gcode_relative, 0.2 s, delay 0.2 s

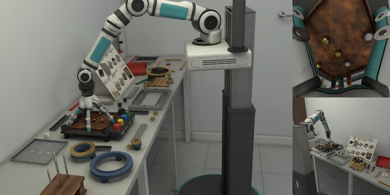R 648 177 39, 0 0 -100, 98 -20 0, 158, tips 0 -111 132, 105 -34 134, 66 91 133, -66 91 132, -105 -34 134. Base. Camera 202 1596 735, 11 -92 -37, -99 -8 -8

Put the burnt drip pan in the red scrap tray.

M100 (thumb) 0.0 15.0 7.1
M100 (index) -22.4 7.2 10.3
M100 (middle) -13.3 -19.4 10.3
M100 (ring) 13.7 -18.7 10.7
M100 (little) 21.2 7.2 10.1
